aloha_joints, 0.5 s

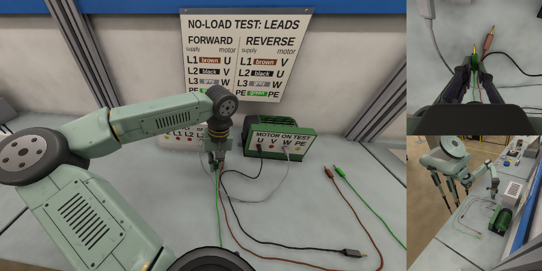R joints -69 108 72 127 65 92 112, 581 6 63, 0 0 -100, 12 -99 1, 13. Torso joints 588. Base. Head 7 40. Camera 241 10 478, 76 9 -64, 12 -99 0
[-1.210, 1.886, 1.264, 2.213, 1.138, 1.608, 1.960, 0.11, 0.588, 0.000, 0.000, 0.000, 0.121, 0.693]

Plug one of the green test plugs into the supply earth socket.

[-1.387, 1.856, 1.154, 2.056, 1.115, 1.786, 2.299, 0.00, 0.588, 0.000, 0.000, 0.000, 0.121, 0.692]
